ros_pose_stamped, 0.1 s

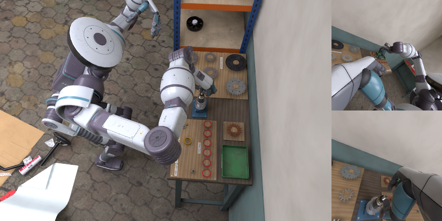R 636 28 990, 0 1 -100, 93 -36 0, 16, tips 24 33 133, 26 84 135, 9 54 93. L 296 269 1151, -40 -86 -31, -91 35 20, 119, tips 21 14 152, 30 -130 154, 6 -130 154. Base. Camera 604 -826 2341, -9 47 -88, 99 14 -2
right_pose: {position: {x: 0.6364, y: 0.0280, z: 0.9898}, orientation: {x: -0.824, y: -0.566, z: -0.004, w: 0.004}}
right_gripper: {position: 0.0160}
right_thumb: {thumb_x: 0.0242, thumb_y: 0.0327, thumb_z: 0.1330}
right_index: {index_x: 0.0258, index_y: 0.0840, index_z: 0.1352}
right_middle: {middle_x: 0.0087, middle_y: 0.0543, middle_z: 0.0933}
left_pose: {position: {x: 0.2958, y: 0.2694, z: 1.1506}, orientation: {x: 0.505, y: -0.635, z: 0.262, w: 0.523}}
left_gripper: {position: 0.1190}
left_thumb: {thumb_x: 0.0214, thumb_y: 0.0136, thumb_z: 0.1519}
left_index: {index_x: 0.0299, index_y: -0.1297, index_z: 0.1536}
left_middle: {middle_x: 0.0058, middle_y: -0.1302, middle_z: 0.1545}
base: {forward: 0.0000, left: 0.0000, turn_left: 0.000}

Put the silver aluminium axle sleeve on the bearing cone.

right_pose: {position: {x: 0.6362, y: 0.0093, z: 0.9998}, orientation: {x: -0.819, y: -0.573, z: -0.004, w: 0.004}}
right_gripper: {position: 0.0162}
right_thumb: {thumb_x: 0.0239, thumb_y: 0.0328, thumb_z: 0.1337}
right_index: {index_x: 0.0263, index_y: 0.0841, index_z: 0.1357}
right_middle: {middle_x: 0.0087, middle_y: 0.0540, middle_z: 0.0939}
left_pose: {position: {x: 0.2959, y: 0.2691, z: 1.1507}, orientation: {x: 0.505, y: -0.635, z: 0.262, w: 0.523}}
left_thumb: {thumb_x: 0.0213, thumb_y: 0.0135, thumb_z: 0.1519}
left_index: {index_x: 0.0300, index_y: -0.1296, index_z: 0.1536}
left_middle: {middle_x: 0.0058, middle_y: -0.1301, middle_z: 0.1545}
base: {forward: 0.0000, left: 0.0001, turn_left: 0.000}
